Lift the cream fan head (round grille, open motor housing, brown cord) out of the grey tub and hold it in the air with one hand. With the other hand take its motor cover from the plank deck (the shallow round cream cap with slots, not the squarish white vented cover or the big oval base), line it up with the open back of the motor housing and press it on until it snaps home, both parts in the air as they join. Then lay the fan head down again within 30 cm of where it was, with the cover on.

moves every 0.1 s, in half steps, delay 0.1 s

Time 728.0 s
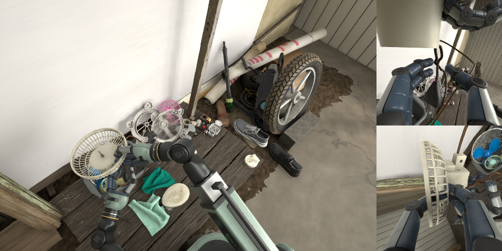C555 R458681341412546513546589495000t500506638i512519649m488518649e527663316 L461709342519480596595479477022t500520646i512481647m488481647e466717264

L502502499
hold
hold
hold
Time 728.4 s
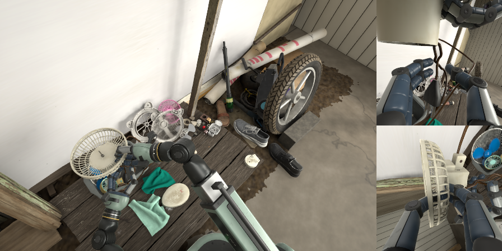C555 R458680341412546513546589495000t500506638i512519649m488518649e527663316 L461710342519480596595479477022t500520646i512480647m488481647e466717264

Rt500522481
hold
hold
hold
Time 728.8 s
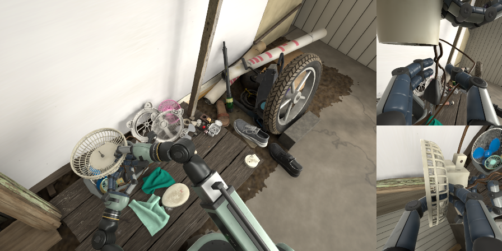C555 R458680341412546513546589495000t500507638i512519649m488518649e527663316 L461710342519480596595479477022t500520646i512480647m488481647e466717264

hold
hold
hold
hold
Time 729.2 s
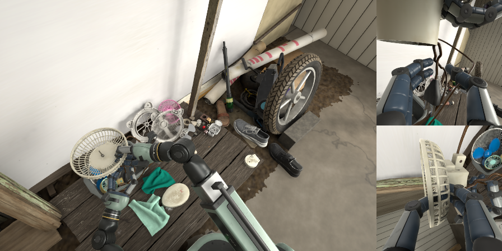C555 R458680341412546513546589495000t500506638i512519649m488518649e527663316 L461710342519480596595479477023t500520646i512480647m488481647e466717264

hold
hold
hold
hold
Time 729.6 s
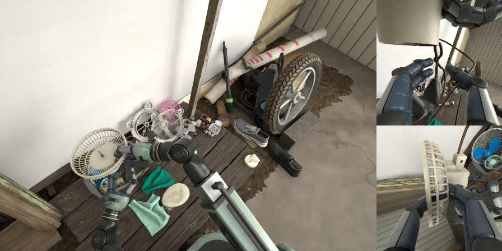C555 R458680341412546513546589495000t500506638i512519649m488518649e527663316 L461710342519480596595479477023t500520646i512480647m488481647e466717264

hold
hold
hold
hold
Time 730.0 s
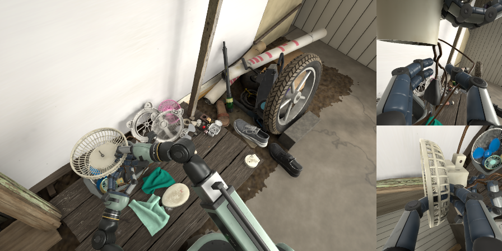C555 R458680341412546513546589495000t500506638i512519649m488518649e527663316 L461710342519480596595479477023t500520646i512480647m488481647e466717264

hold
Rt500523480m500468485
hold
hold
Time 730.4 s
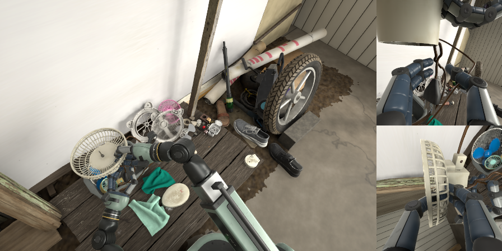C555 R458680341412546513546589495000t500507638i512519649m488518649e527663316 L461710342519480596595479477023t500520646i512480647m488481647e466717264

hold
hold
hold
hold
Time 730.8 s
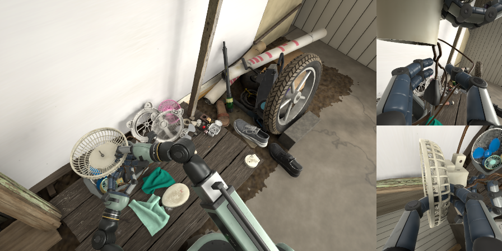C555 R458680341412546513546589495000t500506638i512519649m488518649e527663316 L461710342519480596595479477023t500520646i512480647m488481647e466717264

hold
hold
hold
hold
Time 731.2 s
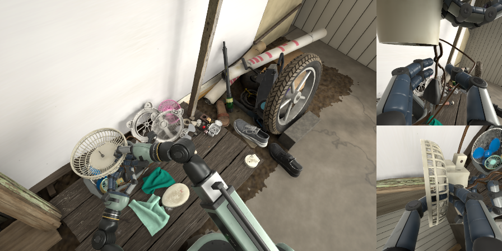C555 R458680341412546513546589495000t500506638i512519649m488518649e527663316 L461710342519480596595479477023t500520646i512480647m488481647e466717264

hold
hold
hold
hold
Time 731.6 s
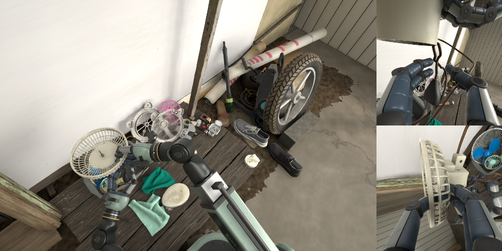C555 R458680341412546513546589495000t500507638i512519649m488518649e527663316 L461710342519480596595479477023t500520646i512480647m488481647e466717264

hold
hold
hold
hold
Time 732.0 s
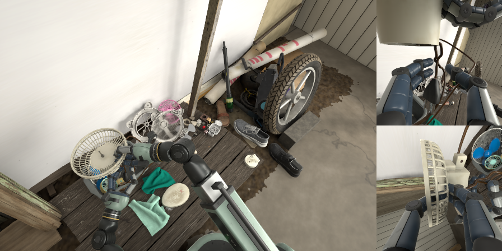C555 R458680341412546513546589495000t500506638i512519649m488518649e527663316 L461710342519480596595479477023t500520646i512480647m488481647e466717264

hold
hold
hold
hold
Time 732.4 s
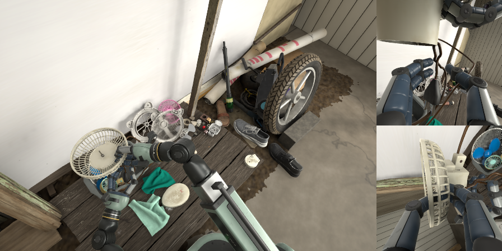C555 R458681341412546513546589495000t500507638i512519649m488518649e527663316 L461710342519480596595479477023t500520646i512480647m488481647e466717264

hold
hold
hold
Rt500524479i500466484
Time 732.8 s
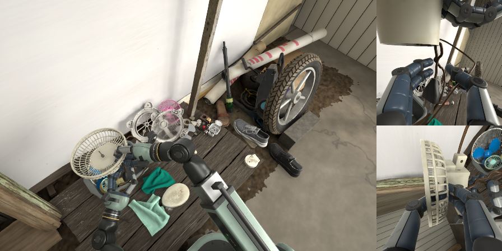C555 R458680341412546513546589495000t500506638i512519649m488518649e527663316 L461710342519480596595479477023t500520646i512480647m488481647e466717264

hold
hold
hold
hold
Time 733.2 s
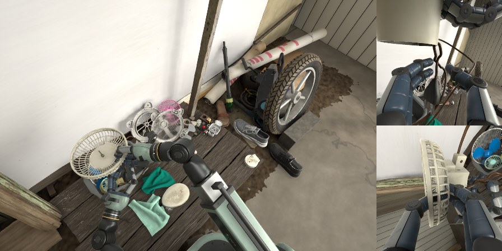C555 R458681341412546513546589495000t500507638i512520650m488518649e527663316 L461710342519480596595479477023t500520646i512480647m488481647e466717264

hold
hold
hold
hold
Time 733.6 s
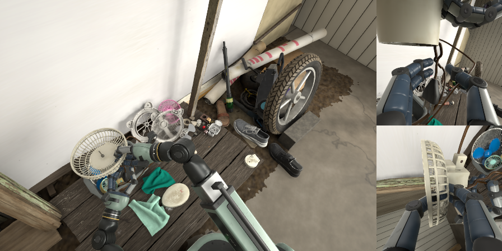C555 R458680341412546513546589495000t500506638i512519650m488518649e527663316 L461710342519480596595479477023t500520646i512480647m488481647e466717264

hold
hold
hold
hold
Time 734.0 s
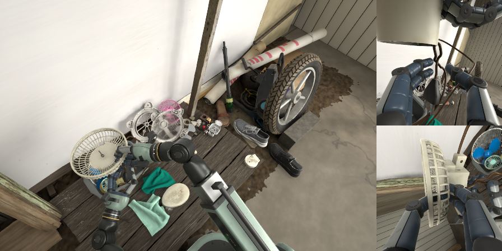C555 R458680341412546513546589495000t500507638i512520650m488518649e527663316 L461710342519480596595479477023t500520646i512480647m488481647e466717264

L500498502t500499500m500501500
L499496504t500491497i500507498m500507498
L497494505t500497500i500504500m500503500
L496492507t500489496i500509497m500509497
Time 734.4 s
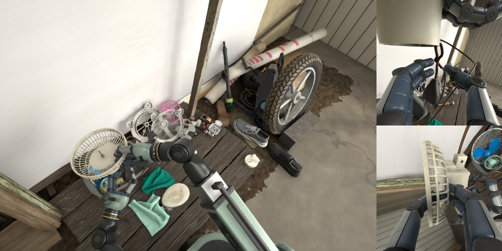C555 R458680341412546513546589495000t500506638i512519650m488518649e527663316 L461710342519480596595479477014t500515644i512484646m488485646e465717265

L496492507t500502501i500499500m500499500
L497492505i500499501m500498501
Rt500524477m500468485
Li500499501
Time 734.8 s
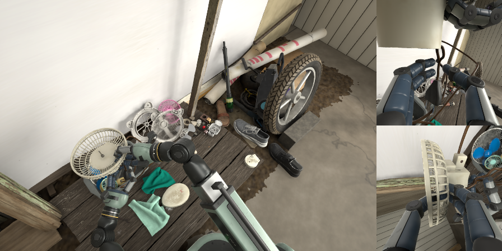C555 R458680341412546513546589495000t500507638i512519650m488518649e527663316 L460709343519480596595479477015t500516645i512484647m488484646e465717266

hold
hold
hold
hold
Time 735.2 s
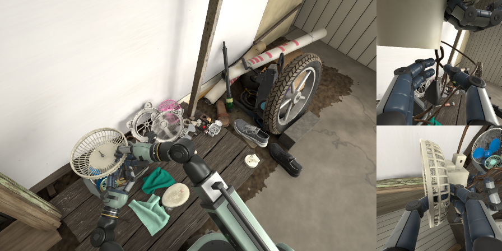C555 R458680341412546513546589495000t500506638i512519650m488518649e527663316 L460709343519480596595479477016t500517645i512483647m488484647e465717266

Lt500496500i500506500m500505500
hold
Lt500496501i500506500m500505500
Lt500496500i500507499m500505500
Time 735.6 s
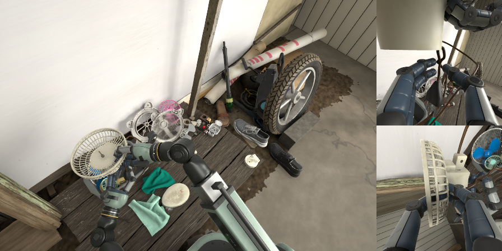C555 R458681341412546513546589495000t500506638i512519650m488518649e527663316 L460709343519480596595479477009t500514646i512487648m488488647e465717266

Lt500495500i500507499m500505500
Lt500494500i500508499m500505500
Lt500494500i500505499m500506500
Lt500493499i500503498m500506500
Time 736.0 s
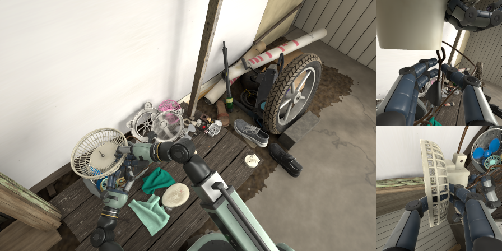C555 R458681341413547513546588495000t500507638i512519650m488519650e527663316 L460709343519480596595479477002t500511647i512488649m488494647e465717266

Lt500497499m500506500
Lt500485493i500516494m500509495
Lt500473484i500526488m500519489
Lt500463473i500535481m500527482
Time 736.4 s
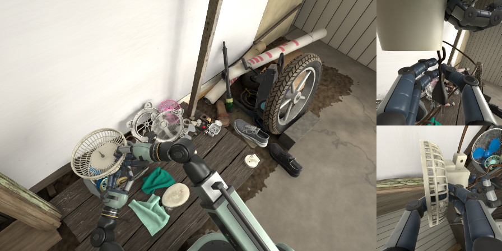C555 R458681341412546513546589495000t500506638i512519650m488518649e527663316 L460709343519480596595479477000t500507646i512489648m488499646e465717266

Lm500525483
Lt500469477m500524485
Lm500521487
Lt500473480
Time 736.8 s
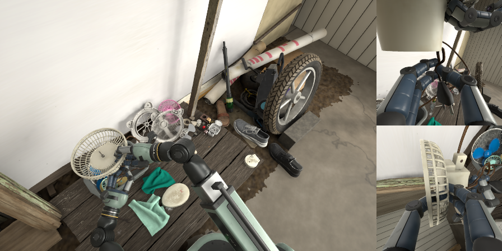C555 R458681341412546513546589495000t500507638i512519650m488519650e527663316 L460708343519480596595478477000t500501642i512491647m488502643e465716266

hold
hold
hold
hold
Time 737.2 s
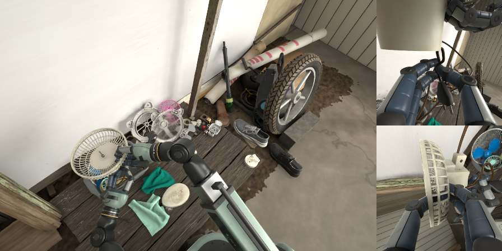C555 R458681341413547514546588495000t500506638i512519650m488519650e527663316 L460709343519480596595478477000t500501642i512492647m488502643e465716266

L501498502502500499500
L501498504503498497500
L502496509506496491500
L504496509509494488500
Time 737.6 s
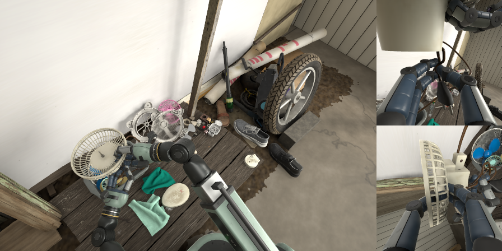C555 R458681341412546514546589495000t500506638i512519650m488519650e527663316 L460708344517478596595476478000t500501642i512492647m488502643e466717266

L504494511511494486500
L504494511511494486500
L502494511511496488500
L502494511510498490500
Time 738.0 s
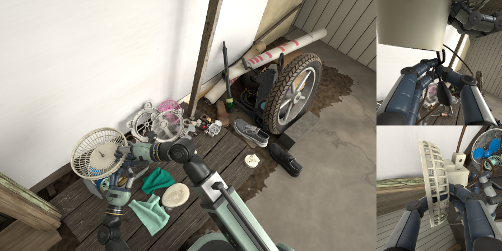C555 R458681341412546514546589496000t500507638i512519650m488519650e527663316 L461707346512470595593470479000t500500642i512492647m488502643e468720269

L502494511510498492500
L502492511510500492500
L504492511510500492500
L502492511510500492500
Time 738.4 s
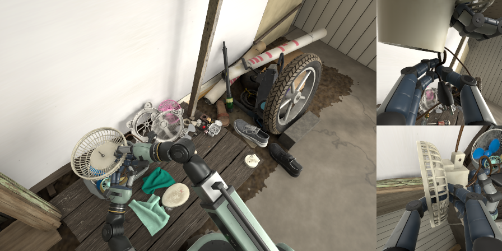C555 R458680341412546514546589496000t500506638i512518649m488519650e527663316 L461706348509464593591466477000t500500642i512493647m488502643e469723271

Ri500468485 L502492511508500494500
L502492511508500494500
L502492511508500494500
L502494509
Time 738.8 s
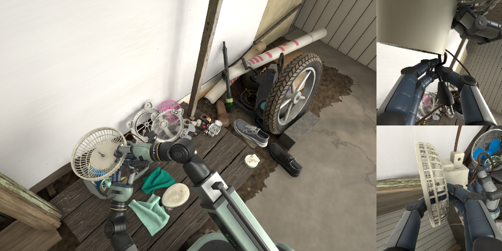C555 R458680341412546514546589496000t500507638i512518649m488520650e527663316 L461705349508458591590463476000t500500642i512493647m488502643e470724274

hold
Rt500524477m500465484
hold
R500496498 L502498500500500500500
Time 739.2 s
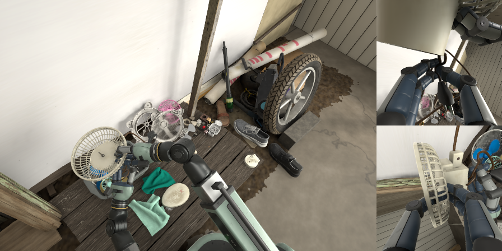C555 R458680341412546514546589496000t500508638i512518649m488520650e527663316 L461705350507457590589463475000t500500642i512493647m488502643e470725275

hold
hold
hold
hold
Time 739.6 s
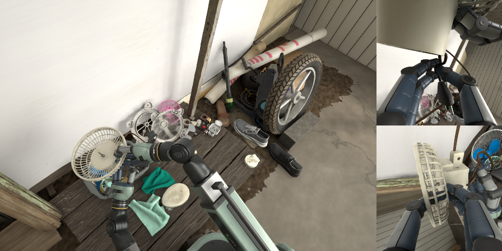C555 R458680341412546514546589496000t500506638i512518649m488520650e527663316 L461705350507457590589463475000t500500642i512493647m488502643e471725275

hold
hold
hold
L501498504
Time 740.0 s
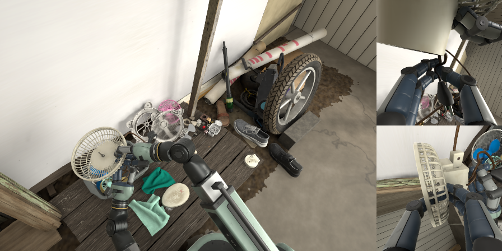C555 R458680341412546514546589496000t500507638i512518649m488520650e527663316 L461705350507457590589463475000t500500642i512493647m488502643e471725275

L501498506
L502496509
L502496509
Rm500463482 L504498509
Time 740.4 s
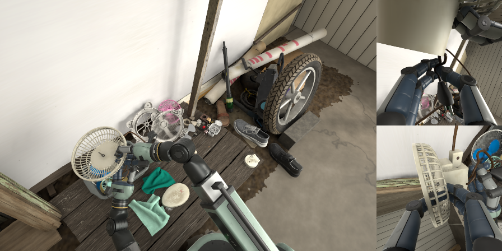C555 R458680341413546514546589496000t500507638i512518649m488521650e527663316 L461705351507457590589463475000t500500642i512493647m488502643e471725276

L504498509m500520487
Rt500525476i500470486m500463483 L504498511
L504498511
L504500511
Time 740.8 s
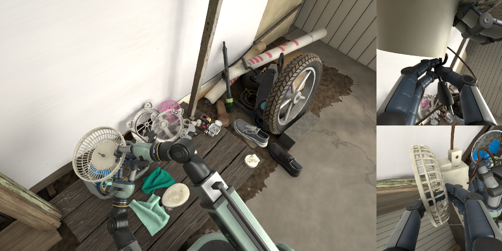C555 R458681342413546514546589496000t500506638i512517649m488521650e527663316 L462705352507457590589463475000t500500642i512493647m488503643e471725277

hold
L502500509
hold
Rm500461482
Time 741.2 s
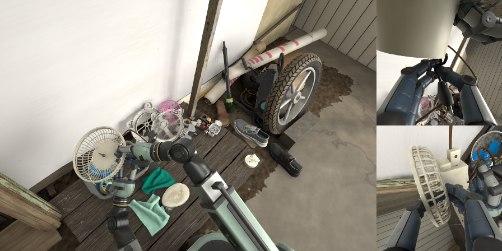C555 R458681342413547514547588497000t500507638i512518649m488522651e527663316 L462705353507457590589463475000t500500642i512493647m488503643e471725278

hold
hold
hold
hold
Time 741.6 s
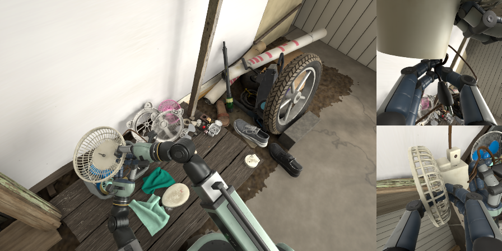C555 R458681342413546514547588497000t500506638i512517649m488522651e527663316 L462705353507457590589463475000t500500642i512493647m488503643e471725278

hold
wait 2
Ri500471487m500460481 L502498500
L501500496
L500500492
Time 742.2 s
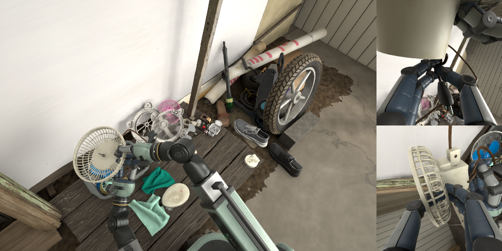C555 R458681342413546514547588497000t500507638i512518649m488522651e527663316 L462705353507457590589463475000t500500642i512493647m488503643e471725277

L498502489
L497502485
L497504485500500502500
L497506485497500505500
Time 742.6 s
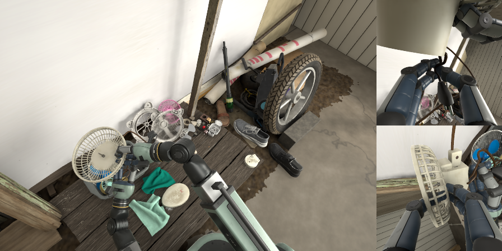C555 R458681341413547514546588496000t500507638i512518649m488521650e527663316 L462705350507457590589463475000t500500642i512493647m488503643e471725275

Rm500463482 L497508485496500507500
L497508485494498507500
L497508485494498507500
Ri500469486m500465483 L497508485496498509500
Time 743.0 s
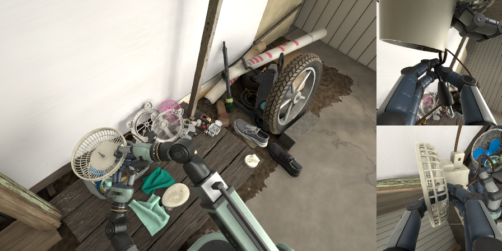C555 R458681341412546514546589496000t500507638i512519649m488520650e527663316 L461707348508460591591466477000t500500642i512493647m488503643e470725272

L497510485496498509500
L497510485496498509500
L497508485496498507500
L497508485498498508500
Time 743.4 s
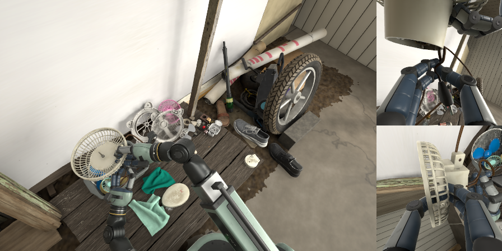C555 R458681341412546513546589495000t500508638i512519650m488520650e527663316 L461709345509463592593470479000t500500642i512493647m488503643e469725269

L497510485498498508500
Rt500523476i500466485m500464483 L497512487498498508500
L497514487498498508500
L498518489499498506500
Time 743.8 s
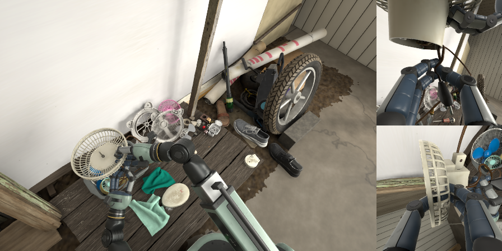C555 R458681341413547513546588495000t500508637i512520650m488520650e527663316 L460710343510464593595474480000t500500642i512493647m488503643e469725267

Rt500516489i500462480m500461480 L500522492499498504500
L501522494499498504500
L501522496
hold
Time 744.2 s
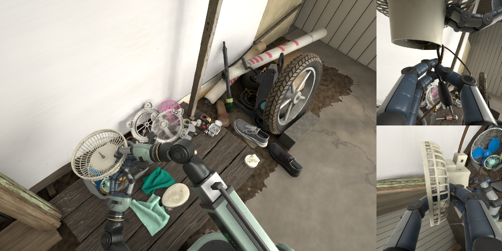C555 R458682341413547513546588495000t500508639i512521650m488520650e527664316 L460712341510465593596477481000t500500642i512493647m488503643e469726266

Rt500517486
L500514498500500500500
hold
hold
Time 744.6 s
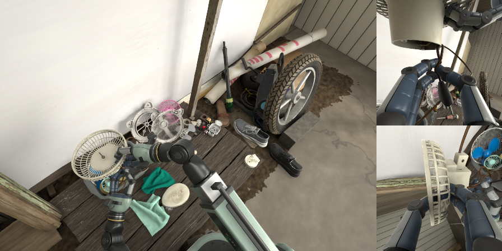C555 R458682341412547513546588495000t500509639i512522650m488521650e527664316 L460712341510464593596478481000t500500642i512493647m488503643e469727266

hold
hold
L500516500504498499500
Rt500516487m500460479 L500516500509498498500
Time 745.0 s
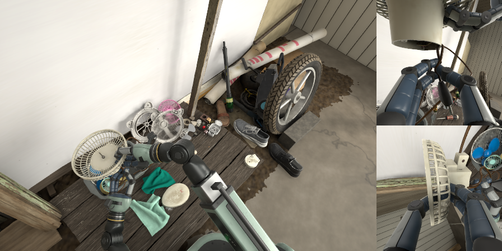C555 R458682341412546513546589495000t500509638i512522650m488521650e527664316 L460712341510464593596478481000t500500642i512493647m488503643e469727266

L500516502515496495500
L500516502520494494500
L500516502522494495500
L500516500522494495500
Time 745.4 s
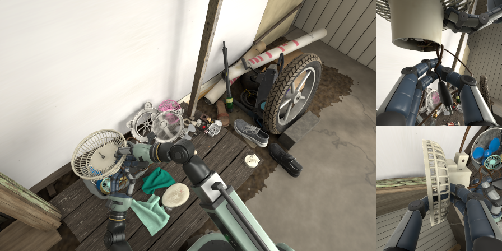C555 R458682341412546513546589495000t500509639i512522650m488521650e527664316 L460712342507455589596478481000t500500642i512493647m488503643e470732269

L502516500522494495500
L501516502522494495500
L500516502524494493500
L500516502524494493500
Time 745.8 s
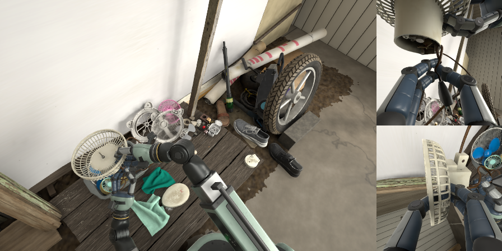C555 R458682341412546513546589495000t500509639i512522650m488521650e527664316 L460712342503443582596478482000t500500642i512493647m488503643e472738274

L500516502524494493500
L500516502522494495500
L501516502520496494500
L500516500517496496500
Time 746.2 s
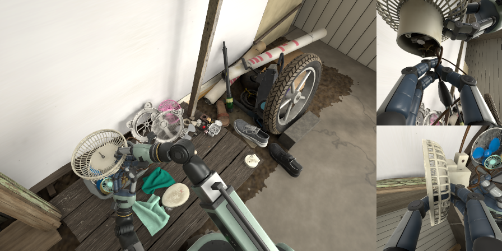C555 R458682341412546513546589495000t500509639i512522650m488521650e527664316 L460711343499432573596478482000t500500642i512493647m488503643e473743279

hold
hold
hold
L499512496494502499500
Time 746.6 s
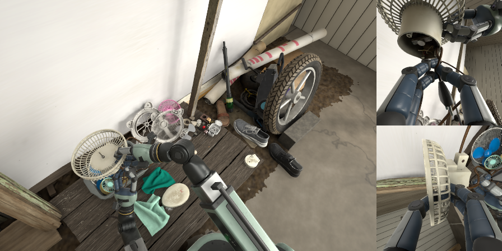C555 R458682341412546513546589495000t500509639i512522650m488521650e527664316 L460711343497428569596479481000t500500642i512493647m488503643e473745281

L497506493485504501500
L494498488477506503500
L493494486470506503500
L492492482472506504500
